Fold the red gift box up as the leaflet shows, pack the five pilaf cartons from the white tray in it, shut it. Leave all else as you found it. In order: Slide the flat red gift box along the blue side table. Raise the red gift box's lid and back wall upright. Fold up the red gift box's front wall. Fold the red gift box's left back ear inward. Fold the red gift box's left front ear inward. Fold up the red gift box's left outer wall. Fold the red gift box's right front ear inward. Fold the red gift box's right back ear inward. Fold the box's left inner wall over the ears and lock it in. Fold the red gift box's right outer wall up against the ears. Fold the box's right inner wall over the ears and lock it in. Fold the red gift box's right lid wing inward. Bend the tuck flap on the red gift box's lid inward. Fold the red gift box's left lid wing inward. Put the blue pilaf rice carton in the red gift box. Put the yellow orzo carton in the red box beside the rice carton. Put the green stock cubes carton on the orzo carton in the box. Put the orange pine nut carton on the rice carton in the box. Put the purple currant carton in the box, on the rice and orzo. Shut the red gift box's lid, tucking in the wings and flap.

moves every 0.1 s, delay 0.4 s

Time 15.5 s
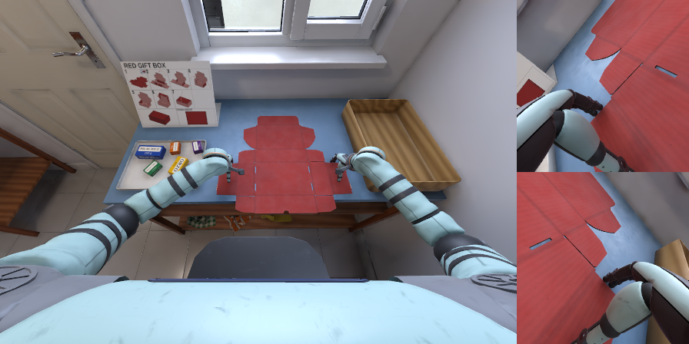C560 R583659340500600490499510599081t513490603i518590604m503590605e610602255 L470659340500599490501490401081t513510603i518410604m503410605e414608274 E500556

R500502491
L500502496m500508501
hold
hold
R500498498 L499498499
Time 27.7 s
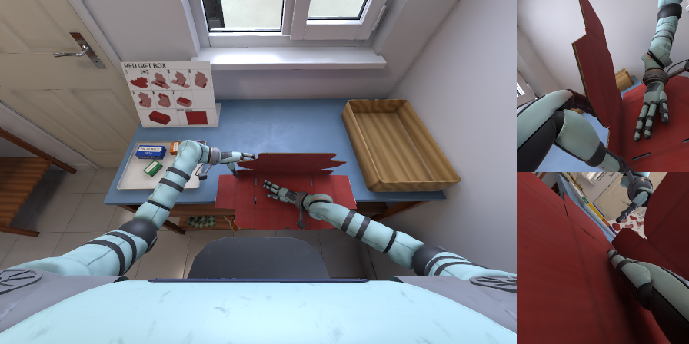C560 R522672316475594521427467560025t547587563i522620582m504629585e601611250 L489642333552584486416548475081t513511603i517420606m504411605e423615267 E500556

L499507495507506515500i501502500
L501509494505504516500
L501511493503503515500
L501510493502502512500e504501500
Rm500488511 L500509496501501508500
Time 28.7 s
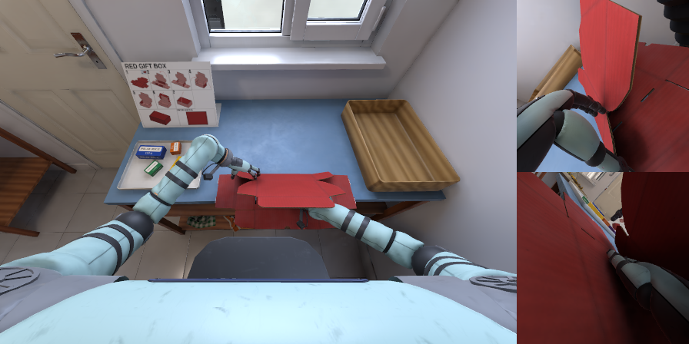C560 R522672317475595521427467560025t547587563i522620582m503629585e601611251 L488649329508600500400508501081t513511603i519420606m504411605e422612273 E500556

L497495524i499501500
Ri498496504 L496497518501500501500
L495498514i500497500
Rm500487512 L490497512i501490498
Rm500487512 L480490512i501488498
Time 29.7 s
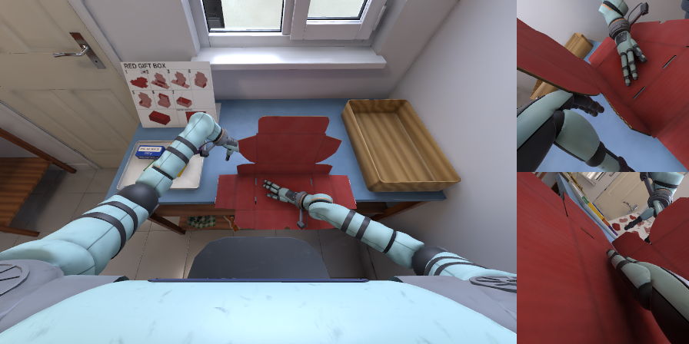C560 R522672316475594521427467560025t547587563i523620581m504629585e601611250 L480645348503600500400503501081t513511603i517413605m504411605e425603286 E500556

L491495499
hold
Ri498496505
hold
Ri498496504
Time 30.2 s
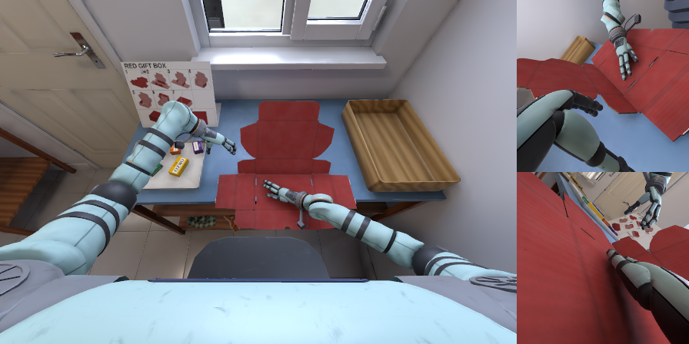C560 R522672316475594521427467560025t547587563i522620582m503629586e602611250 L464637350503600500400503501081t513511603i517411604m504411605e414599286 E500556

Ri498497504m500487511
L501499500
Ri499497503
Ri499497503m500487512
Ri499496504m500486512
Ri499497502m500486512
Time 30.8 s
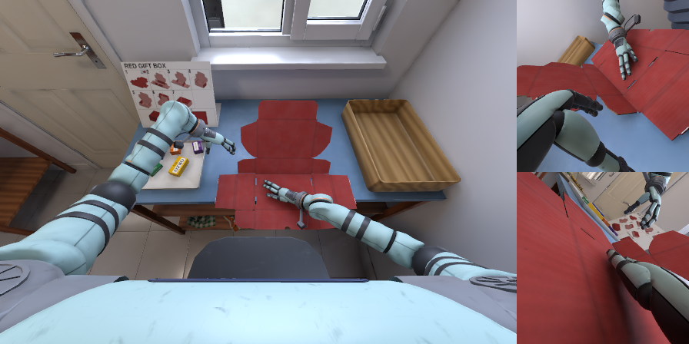C560 R522672316475594521427467560025t547587563i522620582m503629586e601611250 L464637350503600500400503501081t513511603i517411604m504411605e413598286 E500556

Rm500486512
R502503499m500486513 L500499493
R502498499i499498501 L501500484501500500500e494510486
R502492498i499498501 L503501472503500500500e490515477
R503486497i499499499m500489510 L506501462503500500500e487517470
R509485489499500500500i500502497m500491508 L516505461503500501500
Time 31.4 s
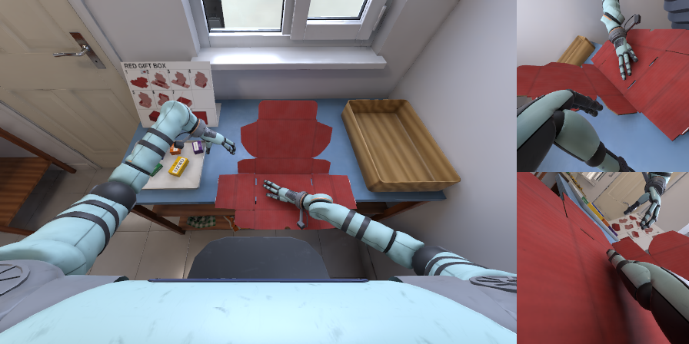C560 R522672316475594521427467560024t547587563i522619583m504628586e602611250 L464637349503600500400503501081t513511603i517411604m504411605e414598286 E500556

R516488479501499502500i501504496 L527510466503500501500
R522494470502498503500m500507494 L537513473503500500500
R527501463503497504500m500510491 L543515479503500500500
R530504459503497506500i501502497m500510491 L547515484504500501500e531516492
R530504459503497506500i501502497m500507493 L548514489504500501500e535514495
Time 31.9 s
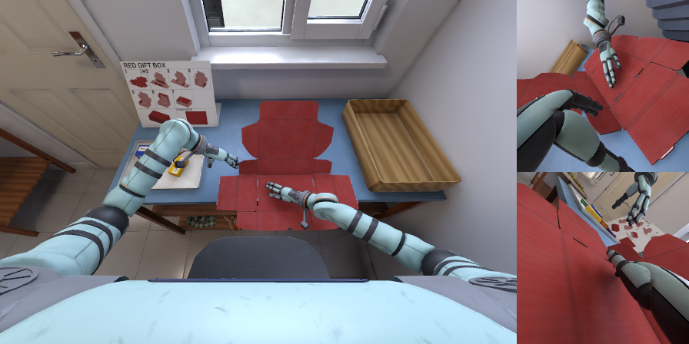C560 R525666312475595520426468560016t547587563i521616587m504616598e605609247 L469639332502600505400502500081t513511603i517411604m504411605e409606273 E500556

R530504458504497505500m500505495 L549512493504500500500e536510500
R530504458504496505500 L549510496504500500500e533505505
R529504459504496506500 L546512497504500500500e523497514
R529505459504497506500m500501499 L542515497503500500500e515491520
R527510461503497505500m500501498 L530518498502500500500e509491518
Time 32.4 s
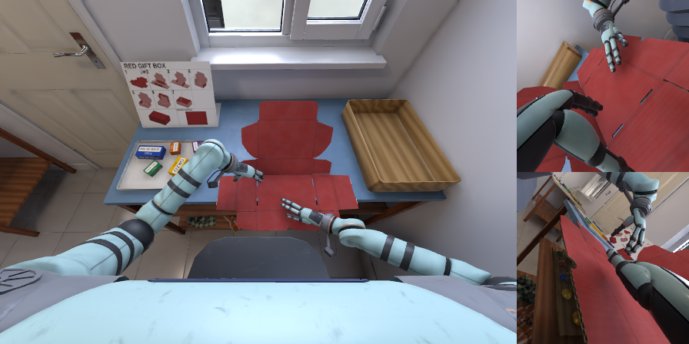C560 R539667292466591524427458554023t547587562i522619584m504627588e618598234 L493648324501599512400501501081t513511603i517411604m504411605e422615267 E500556

R523516464503497505500 L516520499e505493513
R514523476503497505500 L506518499e501496508
R504527490503497504500m500501498 L501513500e499497505
R494522506502498502500m500501498 L499507500e499498503
R486511519m500501499
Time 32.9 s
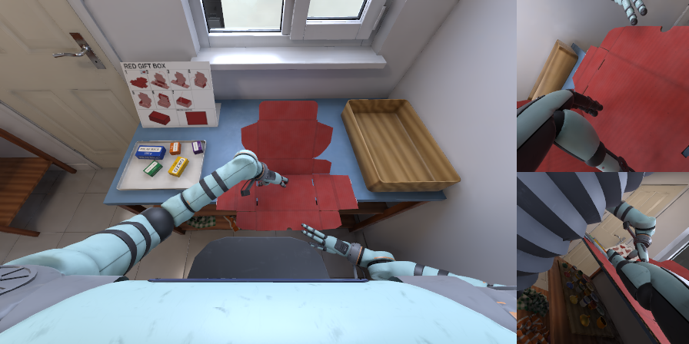C560 R554672271455585528429447546024t547587562i523619584m504629586e625587227 L515657323500599517400499501081t513511603i517411604m504411605e433613274 E500556

R484497522499501499500m500502497 L498506501
R485484519498502497500 Li501499500m501498501
R487472514496503493500
R489463510494505490500m500502498
R492461513492505489500
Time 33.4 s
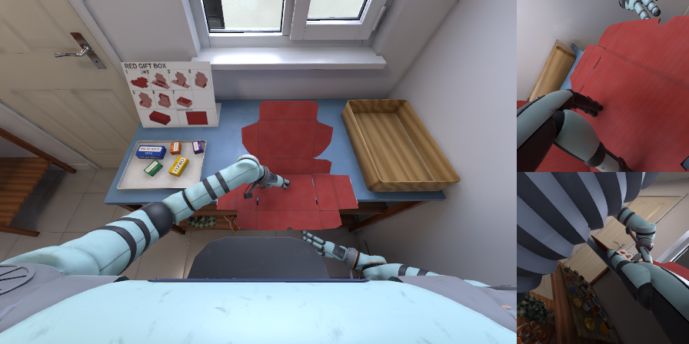C560 R553682272450581530430442542024t547587562i523619584m504628588e620596230 L517660323502598518400502501081t512511603i517411604m503411604e434612277 E500556

R495464519492504489500m499504495 Li501499500
R498471526492502489500 Lt502499501m501497502
R500480532492501488500m496508491
R501489533492501489500m494509489 Lt503499501m502497501
R501496530493501491500m492511487e497505525 Li501500500
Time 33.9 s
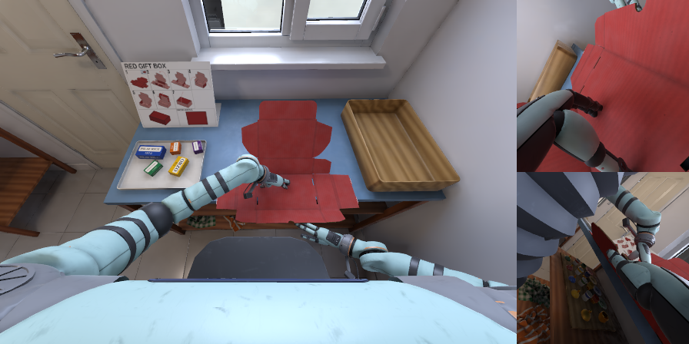C560 R548666279466591523425459552021t547587562i523619584m507622593e625589227 L517660324502598518400502501081t512511603i517411604m503412605e433612278 E500556

R500500521495501493500m493510487e496506518 Lm504498500
R500501512497502495500m490509488 L498506499
R501497499498502497500m491507489 Lm505499500
R501491485m490506490 Lt504499501i501501501
R501489472m491504491 Lm505500501
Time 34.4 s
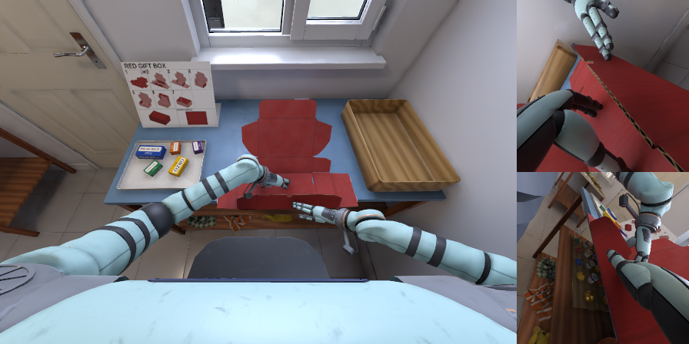C560 R549660293485598510419482556022t547587563i523619583m510625590e626587236 L517660324502598518400502500081t511511603i518410604m501409605e433612277 E500556

R502489461m492504491 Lm506500501
R503484464501501501500m494503491
R504478473501501503500m496501496 Li500501501m506500501
R504477485502501503500m501499502 Lt504498501m506501501
R502480495502501503500m506496509
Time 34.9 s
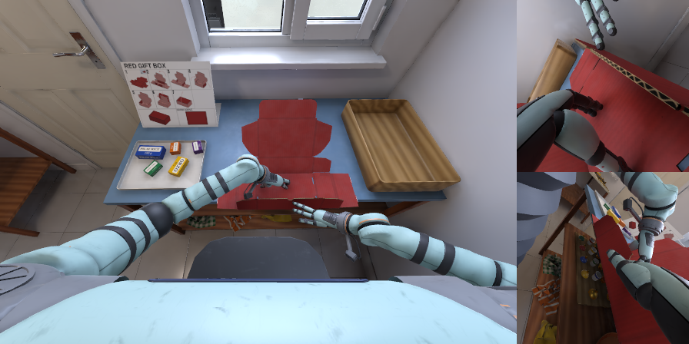C560 R550656284489599508419487557026t547587562i523619583m501632581e627586232 L517660323502598518400502500081t512511603i519411604m502409605e434612277 E500556

R500488500501501502500m507495509 Li499501501m505502501
R500495501m505496507
R500498500i500502497 Lm505503501
Ri500501498m501499502
Ri500502497
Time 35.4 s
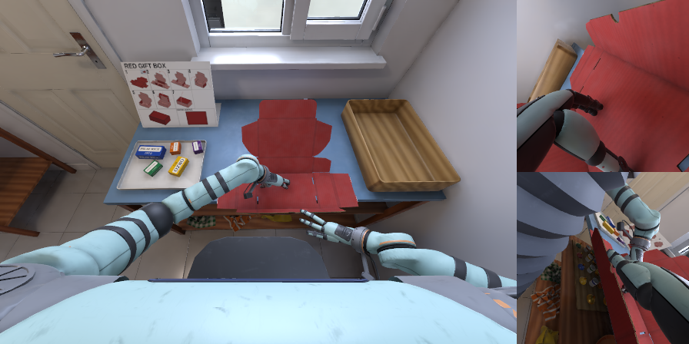C560 R551646275485598511421481558026t547587562i523619583m500632580e630576219 L517660324502598518400502500081t513511603i519410604m503409605e434612277 E500556

Lm505503501
hold
R500500501 Lm505504501
Lt503497501
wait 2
Ri500499500 Li499499500m505505501
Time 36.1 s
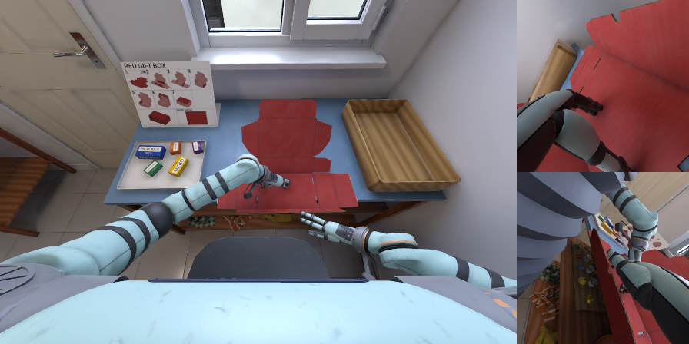C560 R551646275485598511421481559024t547587562i522619583m504629586e630575219 L517660324502598518400502500081t513511603i518412604m503409605e434612277 E500556

Rt512490506i499495505m500497503
Rt519467521i497485513m500488511
Rt508442535i496481514m500475516 Lt504496501
Rt477424538i497481512m500471516 Lm503505502
Rt451428524i498485508m500473510
Rt459453509m500483504 Lm502506502
Rt472475499 Lt504495501i501500500m501506502
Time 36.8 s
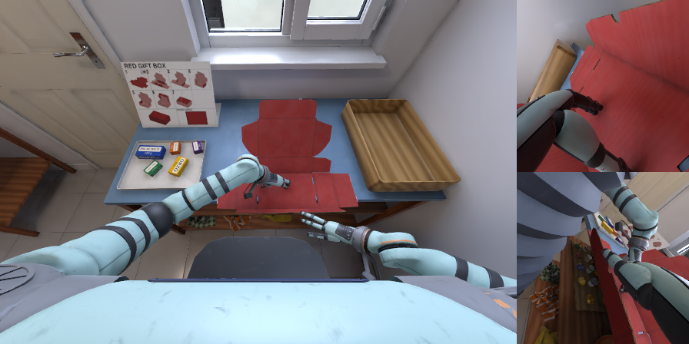C560 R551646275485598511421481559027t557579568i521612591m504625589e630575219 L517660323502598518400502500081t512511603i517411604m505409604e434612277 E500556

Rt488490497
Lt505494502
Lm501507502
Lt505494501i501501500
Lm500507502
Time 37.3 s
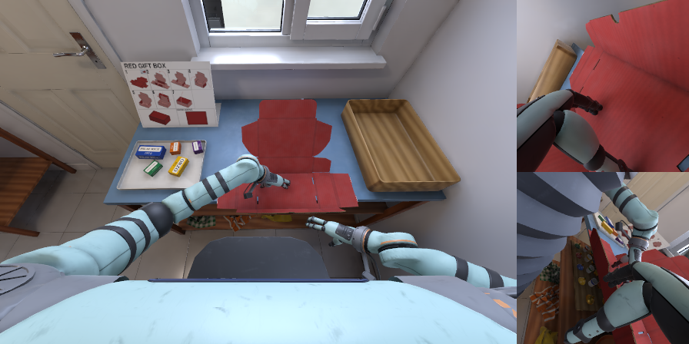C560 R551646275485598511421481559081t519494605i518590604m504591605e630575219 L517660323502598518400502501081t512511603i517411604m505409605e434612277 E500556

Lt505493501
hold
Lt504496500i500501500m500508502
Lt503498500
Lt503498500i500503501
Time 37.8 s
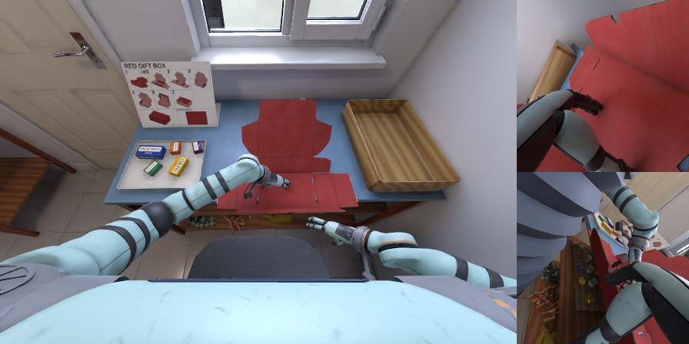C560 R551646275485598511421481559081t513489603i518590604m504590605e630575220 L517660323502598518400502501081t513510603i518411604m505409605e434612277 E500556

Lt503497501i500505502
Li499507502
hold
Lt503496501m500507502
Li500507502
Li500508502
Lt502496501
hold
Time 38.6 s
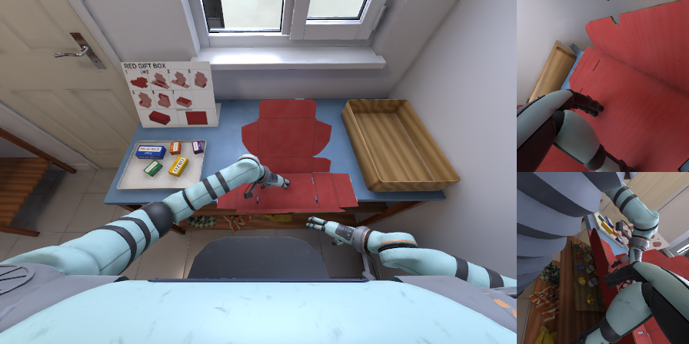C560 R551646275485598511421481559081t513490603i518590604m504590605e630575220 L517660323502598518400502501081t514510603i517414605m503411605e434612277 E500556

Li500508502
Li501509502m501506502
hold
Li501509502m501505501
hold
Li500509502
hold
Lt501496500m500504500
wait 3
L496507501500500502500i501510502
Lm501502501
Lm501502500
Lm501501500
Li501509502
hold
Li502510502m500499500
hold
Li502510502
Lm500499500
Lt500498501
Lm500498500
hold
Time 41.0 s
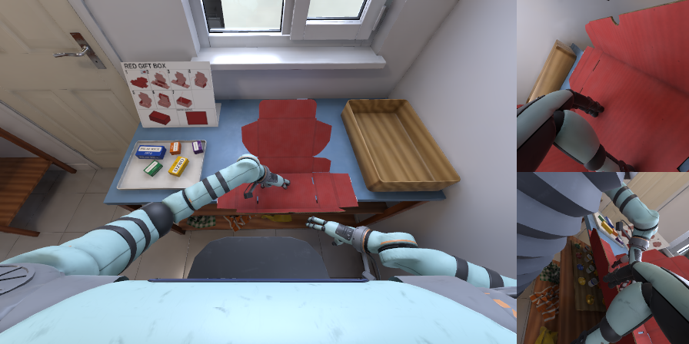C560 R551646275485598511421481559081t513490603i518590604m504590605e630575220 L517660323502598518400502501081t514508603i517415605m504412605e434612277 E500556

hold
Lt500497500
hold
Li502510502
hold
Li502511502
hold
hold
Lt499498500
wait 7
R498492507500499499500t499505501i500498500m500498500 L496503501t499494503i501510503m500502500
R497484515500498498500t499511501i500493501m500492500 L496499501t499488503i500508501m500507500
R496477526501497496500i500488501m500488500 L495492501t500490502i500506500m500512500
R493472534501496495500t500508501i500492501m500488500 L492485501499499502500t500495500i500507499m500512500
R489477540501496495500t500505500i500494500m500495500 L481483502495497501500t500499499i500500499m500505500
R486486544501496494500t500505500i500498500 L469485504492494501500t500502500i500499500m499500500
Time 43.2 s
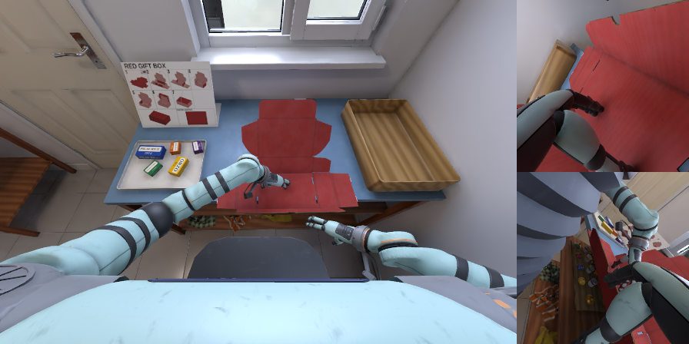C560 R551645276485598511421481558081t513490603i518589604m504590605e630575221 L517660323502598518400502501081t513507603i518415605m504410605e433612277 E500556

R483494547501495494500t500513500i500493500m500498500 L457488506490492502500t500487500i500507501m500504500
R481501547502495494500t500503500i500498500m500499500 L450491508488491502500t500499500i500502500m500502500
R480511543502496494500t500498500m500498500 L448495508486490502500t500491500i500505500m500503500
R480521536501496495500 L448497509486490502500t500505499i500498499m500500499e473489499
R482532526501495495500i500501500 L448499511488490502500m500500499e477489499
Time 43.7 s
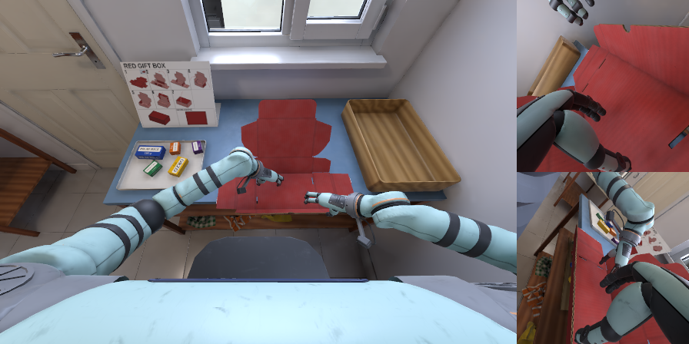C560 R547634295494599512416488552062t513503604i518577605m504578605e630576242 L509654324499599511400499496064t513498605i518422605m504422605e427609278 E500556

R486540517502496495500 L450502514489491502500m500499500e481489501
R492540508502498496500 L457504521492494501500
R496535502501499498500 L466506528495496501500
R499526500 L478506536
R501517499 L491507540m500501500
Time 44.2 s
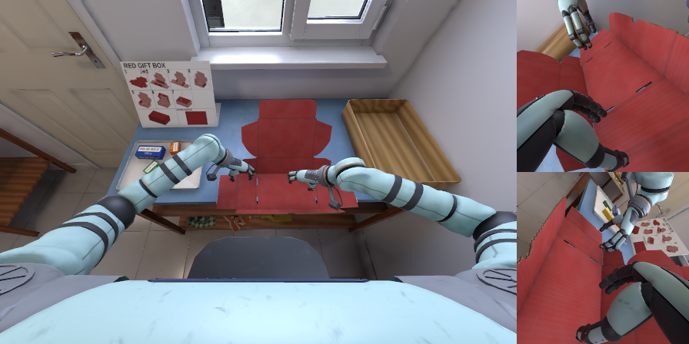C560 R538644317503599513410497544059t512504604i518575605m504576605e618588263 L481652328495599487403493478057t513495605i518425605m504425605e411603278 E500556

R501509499 L509506534
R502509499 L523505523
Ri501502500 L529503506
L529500490
R502509499t502500501 L519498473502500500500
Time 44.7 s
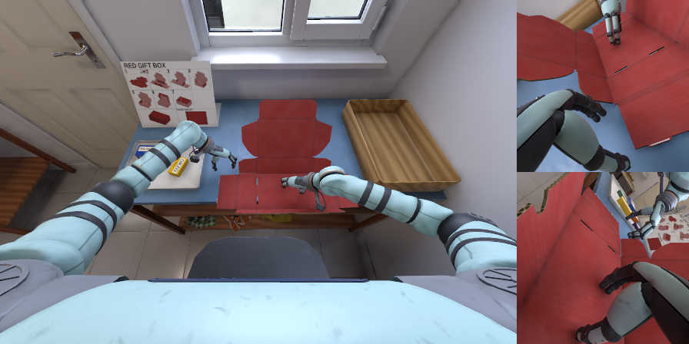C560 R535659320505599515409499542059t512503604i517574605m504576605e612596264 L465655345496597477404489472061t513497604i518424605m504424605e414597287 E500556

Ri502503501 L510497460503500500500
L508495453506500500500
L512494453508501500500
Ri502505500 L524495462509500500500
Rt503500500 L536498474509500500500
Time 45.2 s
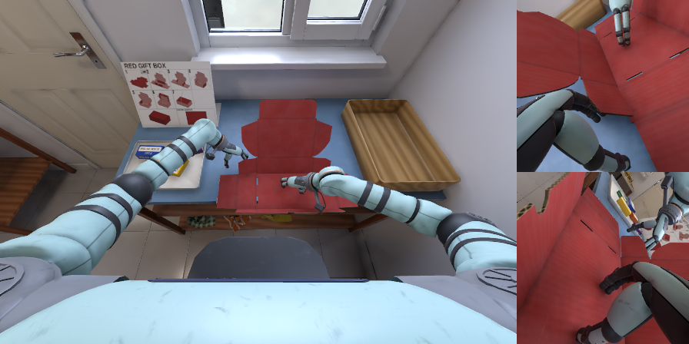C560 R535659320505599515409499542060t512503604i517574605m504576605e611596265 L477657346495598479405489472060t513497604i517424605m504424605e421599289 E500556

Rt503500500i503505500 L543502490509499500500
Ri503506500 L543506505509499500500m500499500e533513499
L534507514508499500500
L523506517506499500500
L508503508m500498500
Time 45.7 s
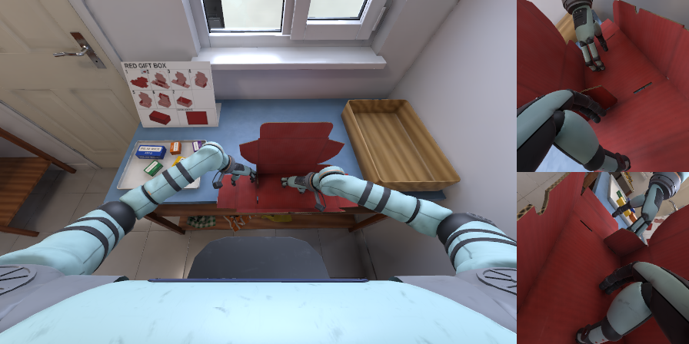C560 R535659321505599515409499542059t512503605i517574605m504576605e612596265 L488655325495600494405493470060t513497604i518424605m503425605e414607276 E500556

Rt503499500i503506500 L493500496499500500500
L479499487495501500500
R501510499 L468499483492502499500
L464498488492502499500
L464497495493501500500
